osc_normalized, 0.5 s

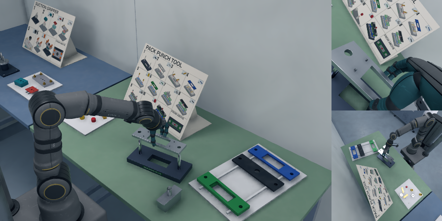R 464 -70 127, 0 0 -100, 98 21 0, 52, tips 13 8 104, 20 73 105, 6 72 105. Base. Camera -328 -859 1013, 60 57 -56, 69 -73 -1

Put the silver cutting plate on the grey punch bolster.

[-0.013, -0.013, -0.066, -0.003, 0.030, 0.039, 0.07, 0.000, 0.000, 0.000, 0.000, 0.000, 0.000, 0.000, 0.000, 0.000, 0.000, 0.000, 0.000]
